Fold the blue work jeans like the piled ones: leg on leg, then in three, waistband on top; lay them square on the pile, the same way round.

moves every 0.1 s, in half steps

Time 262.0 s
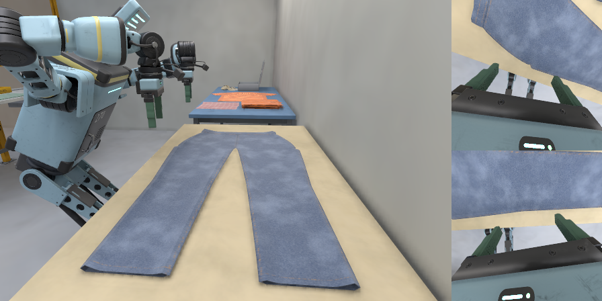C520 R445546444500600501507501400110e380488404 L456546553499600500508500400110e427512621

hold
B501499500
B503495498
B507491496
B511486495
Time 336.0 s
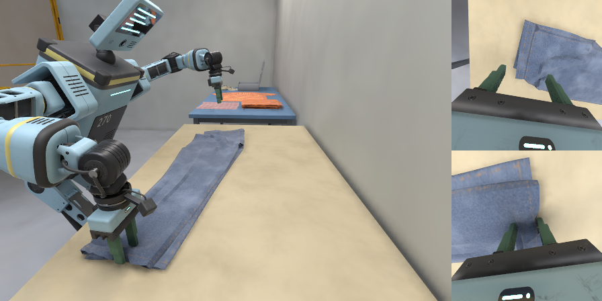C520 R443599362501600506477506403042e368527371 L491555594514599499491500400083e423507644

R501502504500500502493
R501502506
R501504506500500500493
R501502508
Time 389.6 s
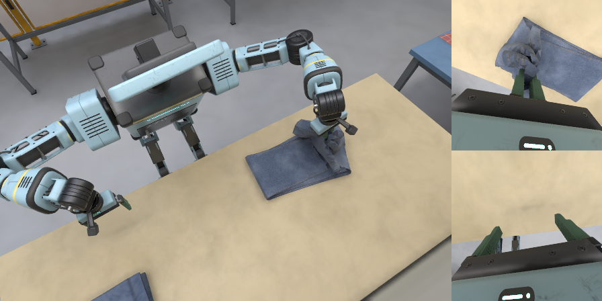C559 R397723321506600503413507450110e320677340 L585708391526596514415529455011e563666460

hold
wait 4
L491506495503500497500
L481514488502502494500
L474520485504502493500
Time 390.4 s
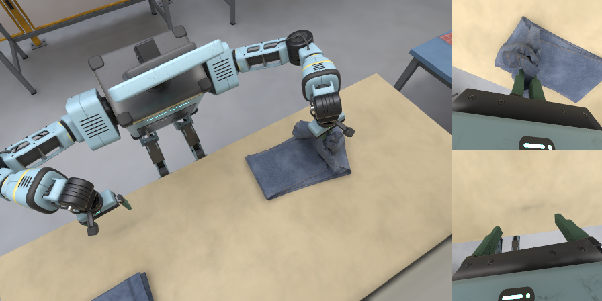C559 R397723321506600503413507450110e320677340 L583710390528595515416532456011e563666459

L471522485505502491500
L468526482506502490500e493486478
L466528481505502488500e491484474
L465530479505504488500
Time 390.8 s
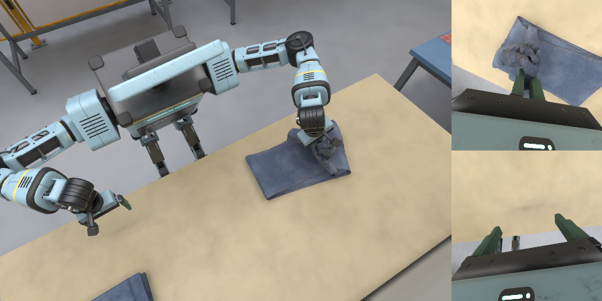C559 R397723321506600503413507450110e320677339 L577716386536592518418540459011e561664454

L465532479505504488500
L466536481506502487500
L466538481506502487500
L466540481506504487500
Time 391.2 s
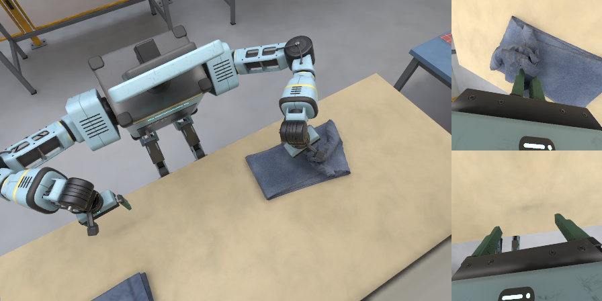C559 R397723321506600503413507450110e320677339 L570722383544588521421548462011e560664446

L468540482506504490500
L471540482505502491500
L471542482504502490500e490514457
L472544483504502490500e492522458
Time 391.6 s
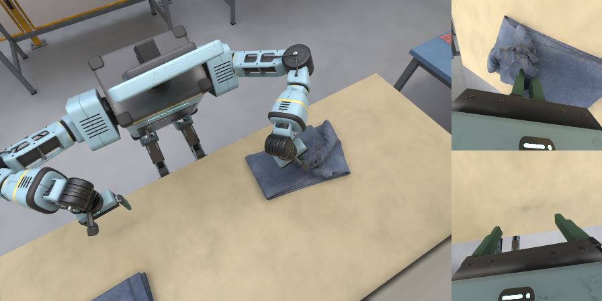C559 R397723321506600503413507450110e320677339 L563733378552582523425557466011e557665436

L474542485504502493500e492528458
L477540487504502493500e492526464
L481538488502502491500e489522464
L482536490504502493500e486516464
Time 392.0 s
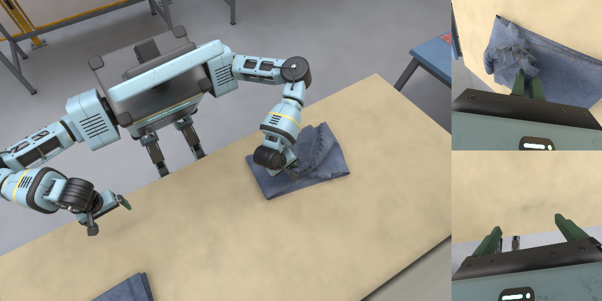C559 R397723321506600503413507450110e320677339 L557742376558578525429563469011e555671428

L485534490502502494500e488518468
L487530491502502494500e494530476
L490526494501502496500e499538483
L494514498500500497500e501524493
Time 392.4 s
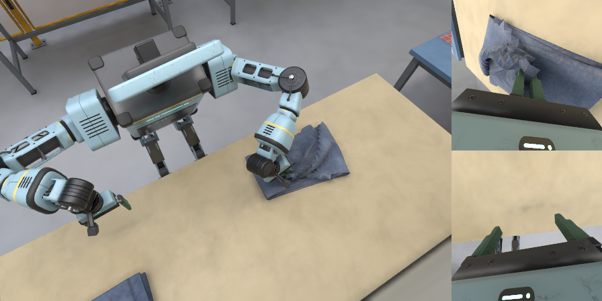C559 R397723321506600503413507450110e320677339 L555749374561575526431566471011e554677423

hold
hold
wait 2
L500500500
L499500499501500501515
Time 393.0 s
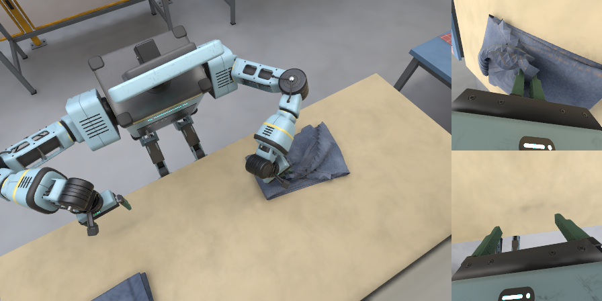C559 R397723321506600503413507450110e320677339 L554749374562575526431567471011e554677423

L497500497500500503504
L497498497498500506508
L499498499498500506500
L499496499498500506518
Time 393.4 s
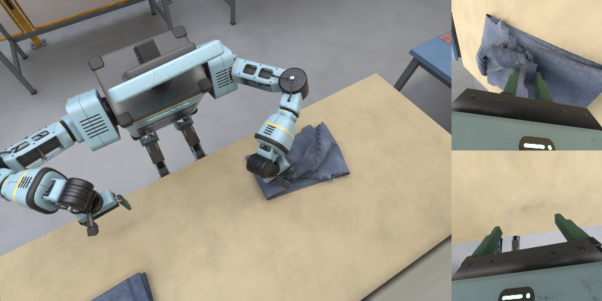C559 R397723321506600503413507450110e320677339 L554749373559576525430564470029e555677424

L496496499498500506500
L497492500495500509500
L497488500494500513500
L497482500493498517500
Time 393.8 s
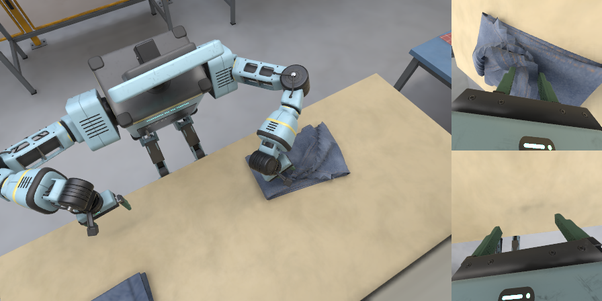C559 R397723321506600503413507450110e320677339 L553747373553581523425558468045e556676427

L496474502491498519500
L496468504493498517503
L496466504493498517500e512492532
L495466506491498519500e512496532
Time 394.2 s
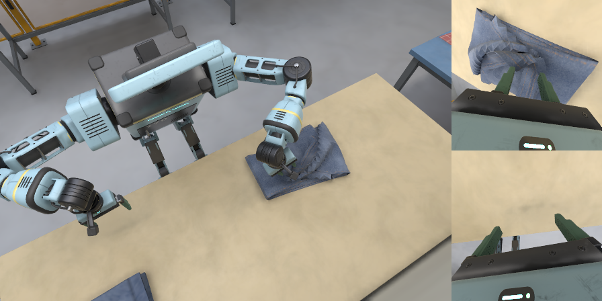C559 R397723321506600503413507450110e320677340 L552740374542589518419546464048e559674434

L495468506491498519500e512496535
L496472507493496517500
L496478510493496517500
L501480517490496518494
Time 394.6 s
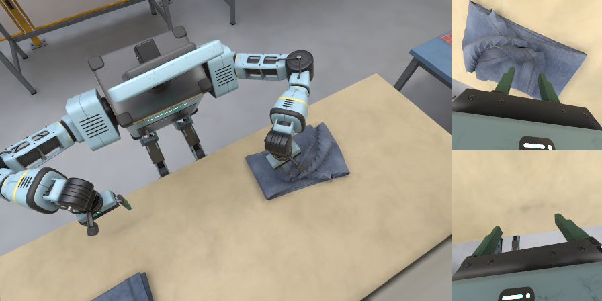C559 R397723321506600503413507450110e320677340 L551734375529595514414532460048e561673441

L507484525490496518500
L513484533491494516496
L517484541493496517500
L521486548493496517496
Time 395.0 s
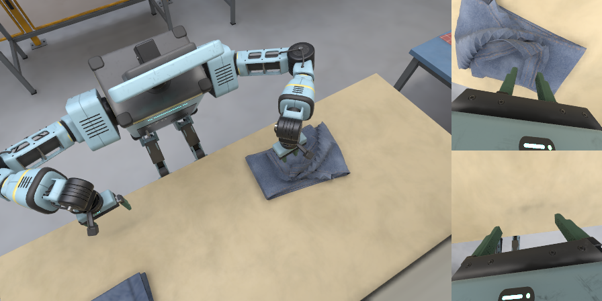C559 R397723321506600503413507450110e320677340 L554731382516598508413518455038e564674454

L526488552491496516500
L528488556490494518496
L529490561491494519500
L523494550494496513500
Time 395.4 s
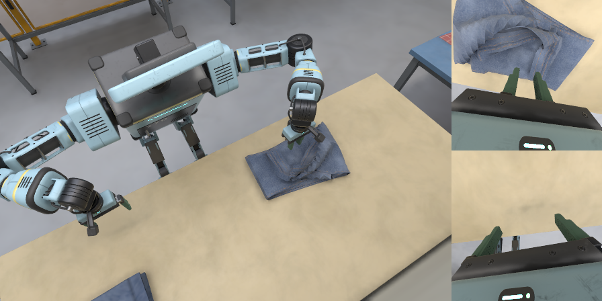C559 R397723321506600503413507450110e320677340 L559728393504600502413504451030e565678471

L511498523
hold
hold
hold
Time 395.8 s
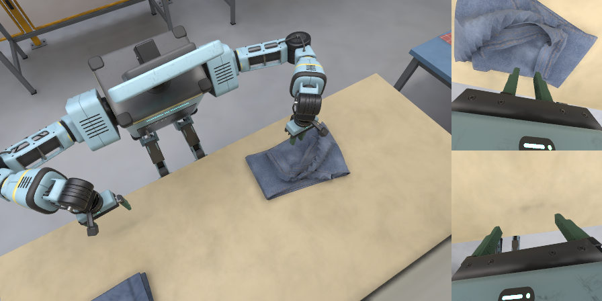C559 R397723321506600503413507450110e320677340 L561728397500600500413500450030e565679475

L504516501499502504493
L504534501496504507487
L506542500495504509500e502522510
L504540498496504507494e502522507
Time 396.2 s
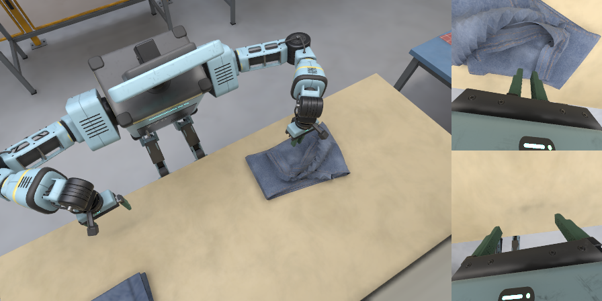C559 R397723321506600503413507450110e320677339 L562733397496600498412495452017e565682476

L503538500496502507500
L501536499495502509496
L504534498495504509500
L504536498496504507500
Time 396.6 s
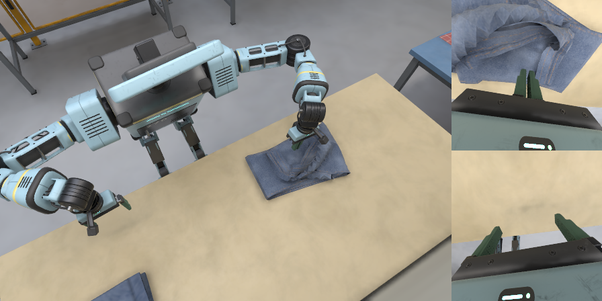C559 R397723321506600503413507450110e320677339 L563741397489599495412488454005e565685477

L501536499
L500536497499500501500
L501538496
L501536496
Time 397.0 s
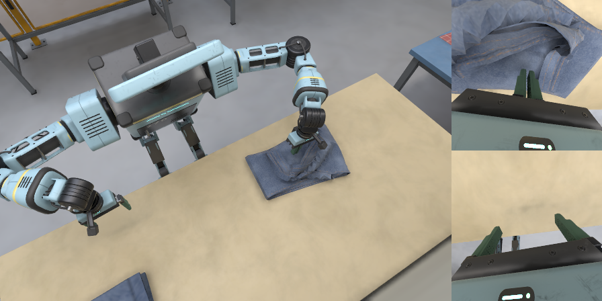C559 R397723321506600503413507450110e320677339 L563749396487599494412486455005e566686477

L501534496
L500530497
L496520496
L493514493
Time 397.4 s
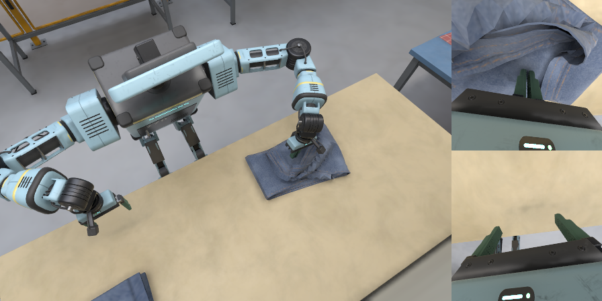C559 R397723321506600503413507450110e320677339 L563756395487599494412486455005e566687475

L487508491
L479506487
L474502485
L472500483501500499500e500502482
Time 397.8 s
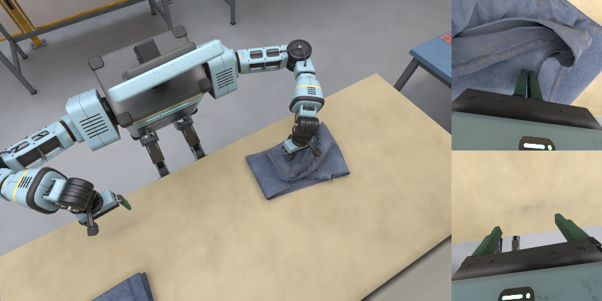C559 R397723321506600503413507450110e320677339 L559757393487599494412486455005e566687473

L471498482501500496500e501504477
L466500481501500496500
L465500479
L465498479501500499500
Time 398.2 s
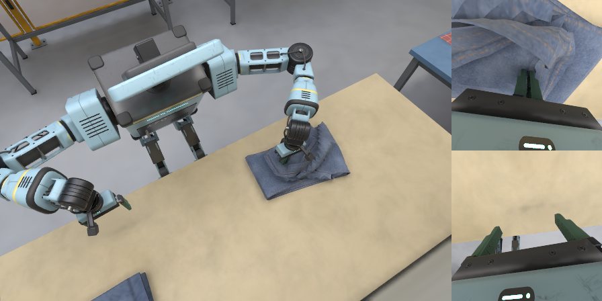C559 R397723321506600503413507450110e320677340 L551757389490599495411489455005e567687468

L466498478503500497500
L463498478
L463498478501500496500
L466498481
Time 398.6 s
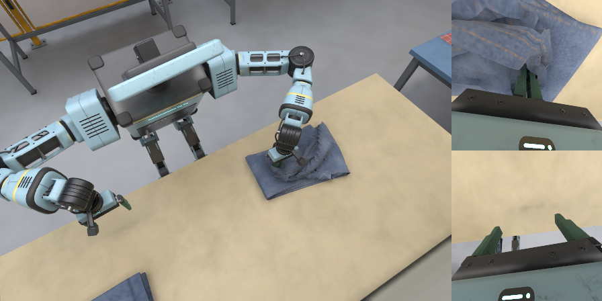C559 R397723321506600503413507450110e320677339 L544757384492600496411492455005e566685460

L466498481503500497500
L466498481503500497500
L463498481502502494500e495498463
L465496482502500494500e495498463
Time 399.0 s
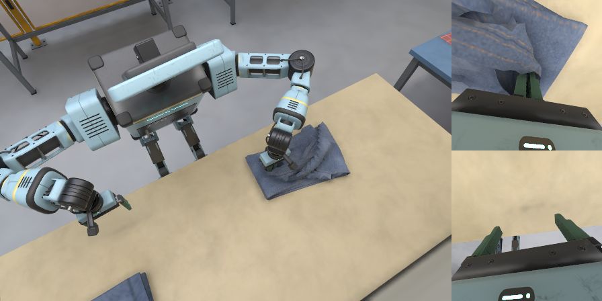C559 R397723321506600503413507450110e320677339 L536756380496600498411495455005e565684453

L468494485502500494500e492494464
L475490489502500494506e494490471
L484486494503504497500e496492483
L493480499501506499506
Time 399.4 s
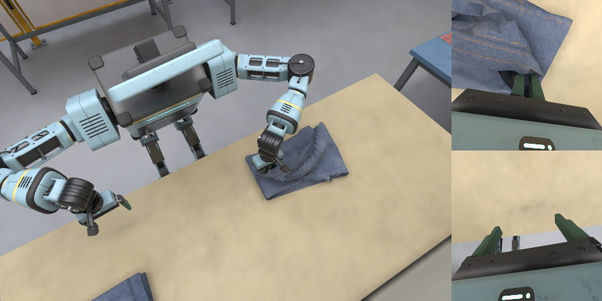C559 R397723321506600503413507450110e320677340 L531754378500600500410500456010e564682447

L499466501500508500500
L501454501499508501506
L504446504500508500500
L506444505500508500500
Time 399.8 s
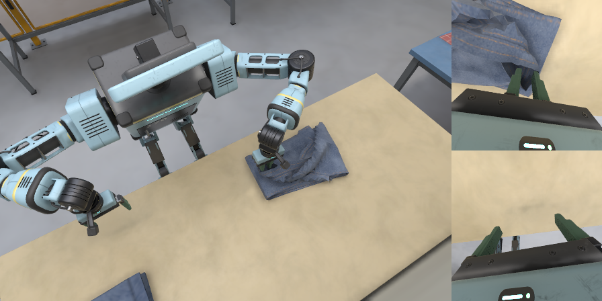C559 R397723321506600503413507450110e320677340 L531745379500600500408500461022e564678448

L503462503
L501486501
hold
hold
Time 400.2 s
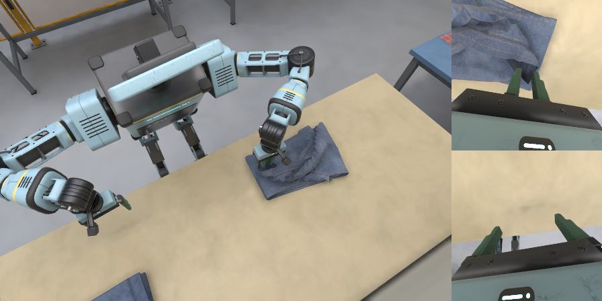C559 R397723321506600503413507450110e320677340 L532740379500600500407500463022e564676450

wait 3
B500498500
B501492500
B502485500
B504478500
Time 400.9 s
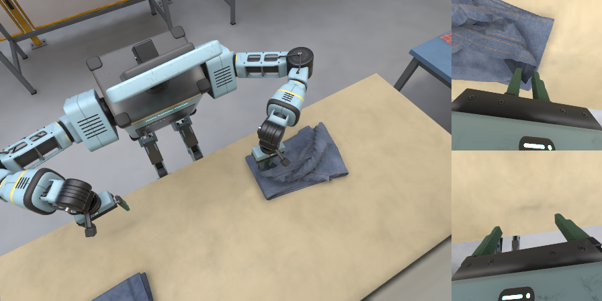C559 R395723319506600503413506450110e318677338 L530740377499600500407499463022e561676448

B504472500
B505468500
B505467500
B504468500
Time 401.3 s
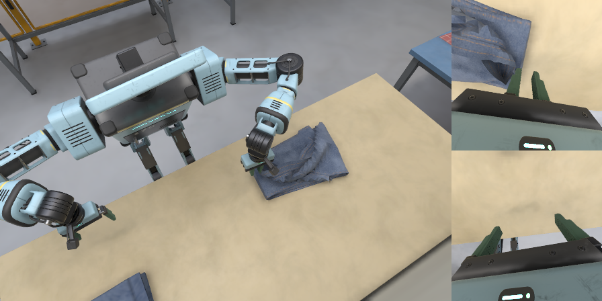C559 R384723311506600503413507450110e308677329 L519740369500600500407500463022e551676439

B504471500
B504476500
B503483500
B501490500
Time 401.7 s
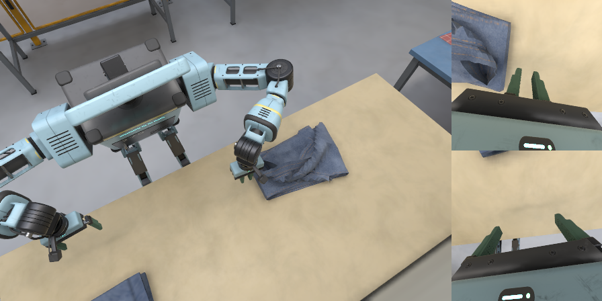C559 R375723304506600503413507450110e299677323 L510740362500600500407500463022e542676433

hold
hold
hold
hold
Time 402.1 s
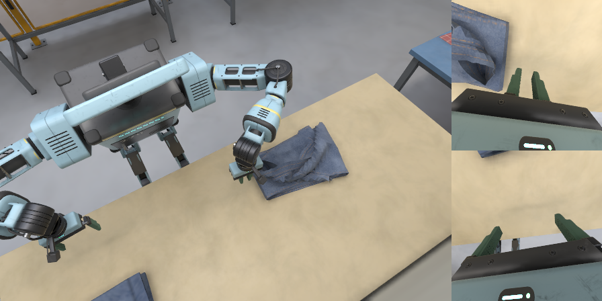C559 R375723304506600503413507450110e298677322 L510740362500600500407500463022e542676432

hold
hold
hold
L506492505497494500500
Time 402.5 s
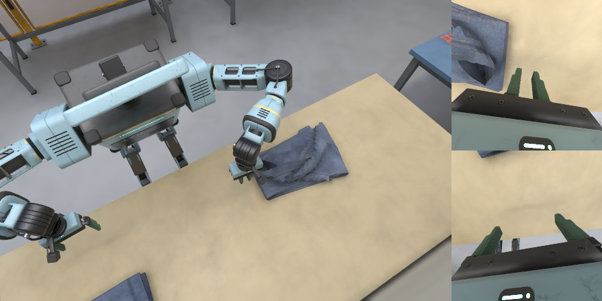C559 R375723304506600503413507450110e298677322 L510740362500600500407500463022e542676432

L512486511495488503503
L518480516492484503500
L519480517492480503500
L522480517489478504500
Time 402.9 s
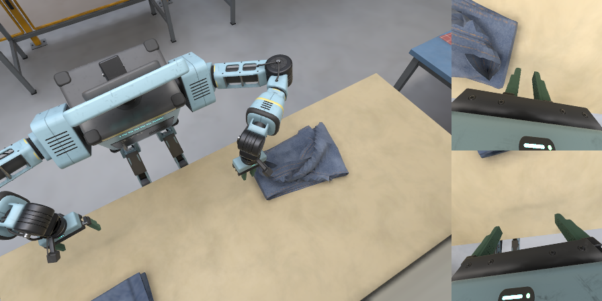C559 R375723304506600503413507450110e298677322 L513736365498600495412496452025e543676440

L524480518489478504500
L524478521489476504500
L525480523488474505504
L528482522488474505500
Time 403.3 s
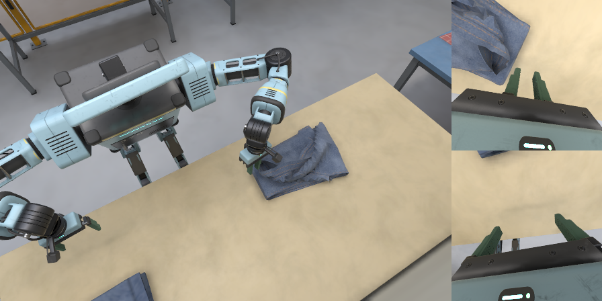C559 R375723304506600503413507450110e298677322 L518732369497599485422488438029e543678452

L533484524488472505500
L533486524488472505500
L531488525486472507505
L531492525486470507500
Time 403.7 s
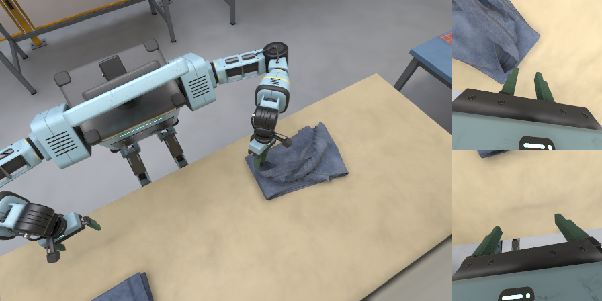C559 R375723304506600503413507450110e298677322 L525729374497597475438478425034e542681464

L533494526486468507500
L534496525486470504500
L534500525486470504500
L535502523488470505500
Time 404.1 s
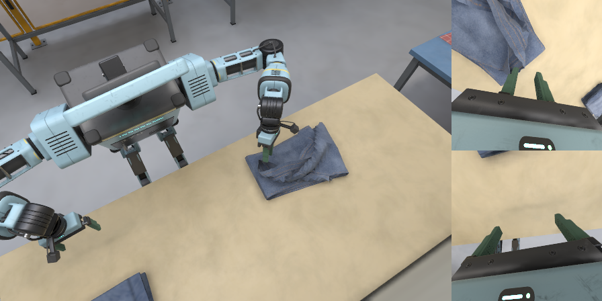C559 R375723304506600503413507450110e298677322 L533728380500593464457468415034e539687476

L538506520486470507503
L539508519486470504500
L539512516486472504500
L539512513488472505500
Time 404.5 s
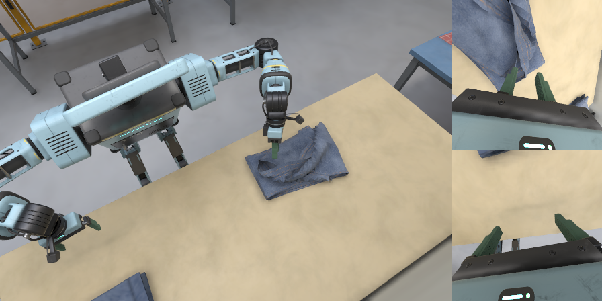C559 R375723304506600503413507450110e298677322 L541729384506589456478458412037e536692485

L540514512488474505500
L537516509489476504500
L535518509489476504503
L533518508489478504500
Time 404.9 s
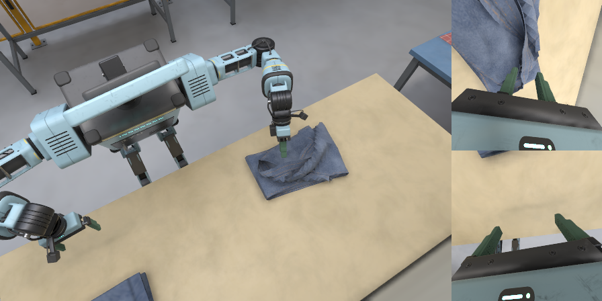C559 R375723304506600503413507450110e298677322 L549733386512586450496450414040e533695490

L530518508492480503500e492502515
L529516507493482502500
L523514504493486502500
L513506503496492502500
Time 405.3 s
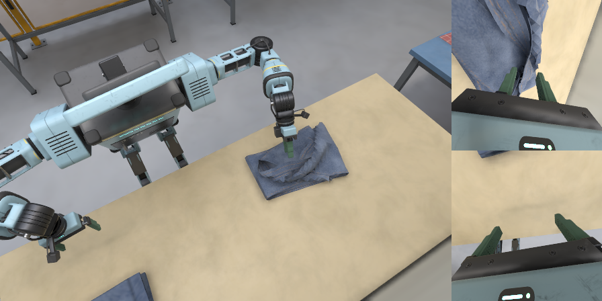C559 R375723304506600503413507450110e298677322 L555736387517583446509445417040e531696493

hold
L500500500
hold
L501504499
L505516488
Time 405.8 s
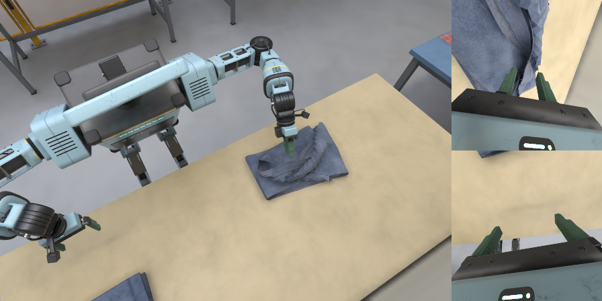C559 R375723304506600503413507450110e298677322 L556737387517583446510444418040e531696493

L507530480500500500497
L508536475
L507536477
L507532480
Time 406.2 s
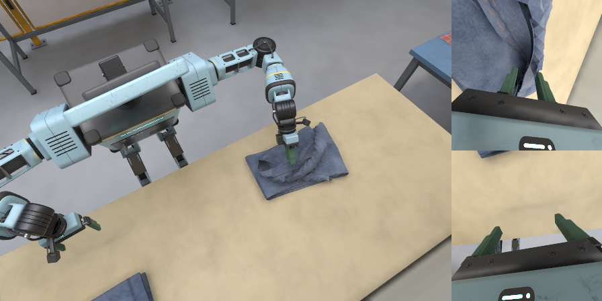C559 R375723304506600503413507450110e298677322 L557744382517583446510444417037e534694488

L506526481499498499500
L505522486
L504516490500500500495
L502510494
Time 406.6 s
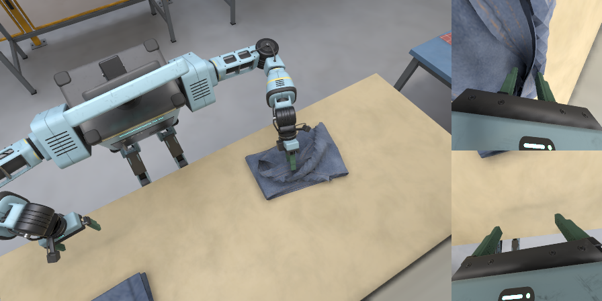C559 R375723304506600503413507450110e298677322 L558749379517582446510444418032e536693485

L501504496
hold
hold
L500500500500500500492
